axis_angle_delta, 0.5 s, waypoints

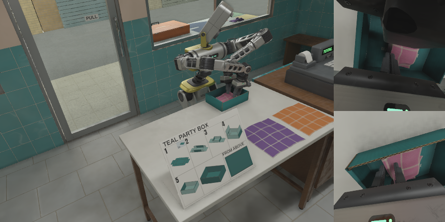R 353 17 881, -14 -17 -98, 2 -98 17, 26. L 282 13 880, 26 -16 -95, 1 -99 17, 2. Base. Camera 1422 -1055 1732, -76 37 -54, 50 86 -10

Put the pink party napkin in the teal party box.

right position: -0.1 1.2 -0.1; rotation: 0.90 0.05 -0.42 0.1
left position: -0.1 1.0 -1.0; rotation: 0.96 -0.26 0.14 0.1; gripper: 0.0
base: 0.0 0.0 0.0
